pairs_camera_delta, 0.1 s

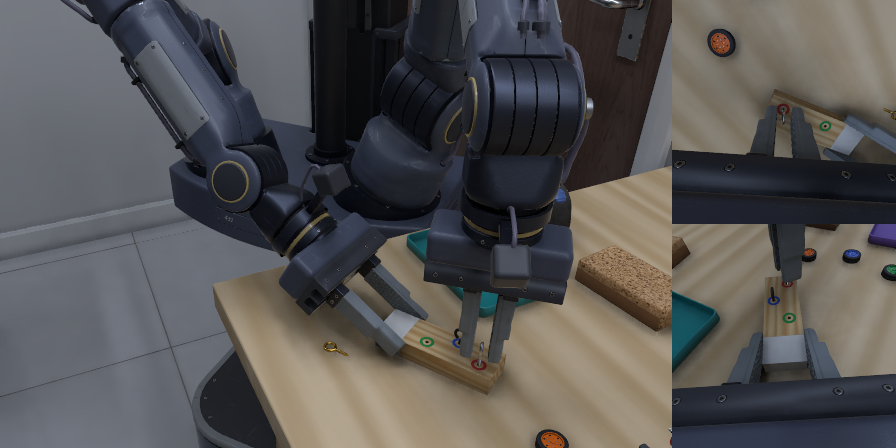R 66 104 626, 71 68 -16, -56 42 -71, 39. L 131 107 563, -1 86 52, -96 -15 23, 14. Camera 432, 0 -85 -52

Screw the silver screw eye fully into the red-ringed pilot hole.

R: position x=+0 y=+0 z=+0 rotation rx=+0.0 ry=+0.0 rz=+0.0 grip=-39 | L: position x=+0 y=+0 z=+0 rotation rx=+0.4 ry=+0.3 rz=-0.4 grip=-14
